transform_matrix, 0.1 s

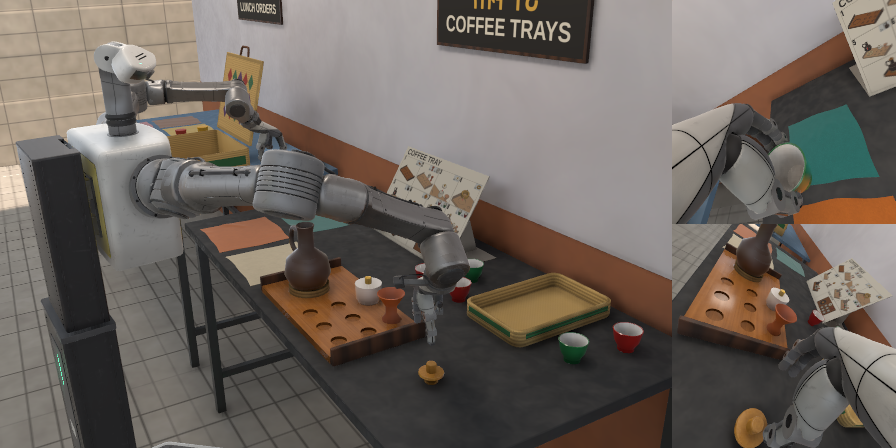R 465 -566 121, 0 1 -100, 51 86 1, 71, tips 12 7 134, 26 95 135, 7 95 135, -11 44 72. L 638 425 244, 1 0 -100, -98 -21 -1, 49, tips 13 -17 134, 26 -82 135, 7 -83 135, -11 -47 60. Base. Camera -334 -1502 828, 50 79 -36, 84 -54 -4
right matrix: -0.860 0.510 0.003 0.465 0.510 0.860 0.006 -0.566 0.001 0.007 -1.000 0.121; gripper: 0.071; thumb: 0.012 0.007 0.134; index: 0.026 0.095 0.135; middle: 0.007 0.095 0.135; ring: -0.011 0.044 0.072
left matrix: 0.214 -0.977 0.006 0.638 -0.977 -0.214 0.000 0.425 0.002 -0.006 -1.000 0.244; gripper: 0.049; thumb: 0.013 -0.017 0.134; index: 0.026 -0.082 0.135; middle: 0.007 -0.083 0.135; ring: -0.011 -0.047 0.060
base: 0.000 0.000 0.000

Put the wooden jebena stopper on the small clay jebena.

right matrix: -0.834 0.552 0.001 0.464 0.552 0.834 -0.005 -0.585 -0.004 -0.004 -1.000 0.110; thumb: 0.011 0.007 0.134
left matrix: 0.214 -0.977 0.004 0.638 -0.977 -0.214 -0.001 0.425 0.002 -0.004 -1.000 0.244; gripper: 0.035; thumb: 0.014 -0.026 0.133; index: 0.025 -0.077 0.135; middle: 0.007 -0.078 0.134
